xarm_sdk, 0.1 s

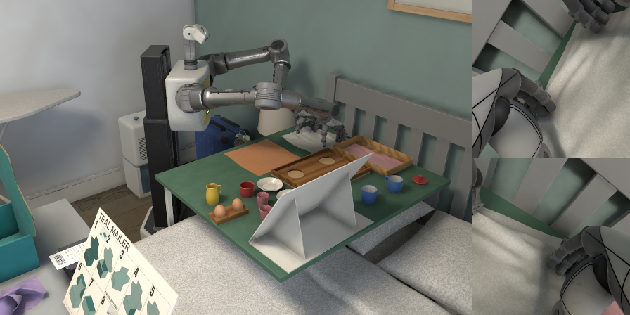R 728 -114 16, 0 0 -100, 84 53 1, 67, tips 12 9 134, 25 93 136, 6 92 135, -11 93 132. L 616 7 16, -6 24 -97, -92 -38 -4, 67, tips 12 -9 134, 25 -93 135, 7 -93 135, -11 -92 131. Base. Camera 449 -2114 978, -8 88 -47, 100 8 -1
right.set_servo_cartesian([727.5, -113.8, 15.7, 179.7, 0.0, 122.3])
right.set_gripper_position(546)
right.move_thumb(11.8, 9.3, 133.9)
right.move_index(24.9, 92.5, 135.6)
right.move_middle(6.1, 91.8, 135.0)
right.move_ring(-11.2, 93.0, 131.7)
left.set_servo_cartesian([616.4, 7.0, 16.2, -177.6, 14.2, -66.8])
left.set_gripper_position(552)
left.move_thumb(11.8, -9.0, 133.9)
left.move_index(24.6, -92.6, 135.2)
left.move_middle(6.6, -92.7, 135.1)
left.move_ring(-11.3, -92.3, 131.0)
base.move(0.0, 0.0, 0.0)

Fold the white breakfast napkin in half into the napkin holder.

right.set_servo_cartesian([724.9, -116.0, 11.5, 180.2, -0.1, 122.3])
right.set_gripper_position(284)
right.move_thumb(13.8, 37.3, 129.9)
right.move_index(23.9, 76.5, 134.6)
right.move_middle(6.1, 83.8, 134.0)
right.move_ring(-11.2, 86.7, 131.7)
left.set_servo_cartesian([614.3, 6.3, 14.1, -177.8, 14.3, -66.8])
left.set_gripper_position(287)
left.move_thumb(13.8, -37.0, 129.9)
left.move_index(23.6, -76.6, 134.2)
left.move_middle(6.6, -84.7, 134.1)
left.move_ring(-11.4, -87.5, 131.0)
base.move(0.1, 0.0, 0.0)
